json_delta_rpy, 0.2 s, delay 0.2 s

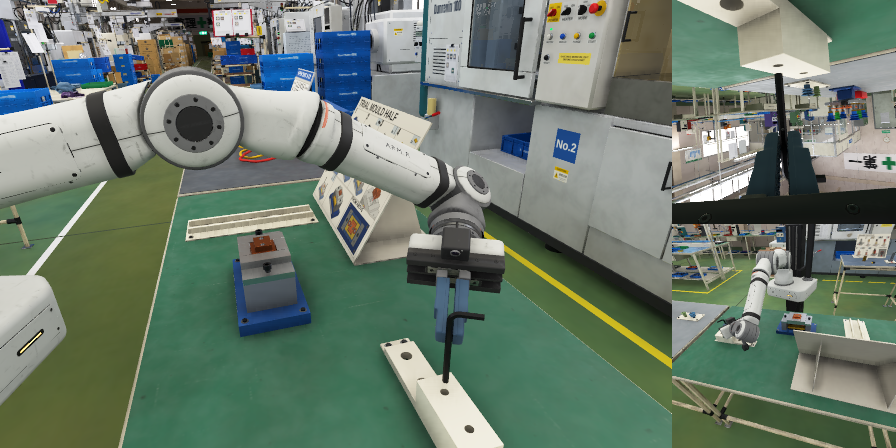R 700 52 116, -24 -91 -34, 97 -25 0, 6. Base. Camera 598 -315 405, -4 91 -40, 100 2 -4

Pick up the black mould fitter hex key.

{"arm": {"position": {"x": 0.0, "y": -1.0, "z": -4.6}, "rotation": {"roll": 0.1, "pitch": 0.2, "yaw": 0.0}, "grip": 0.00}}
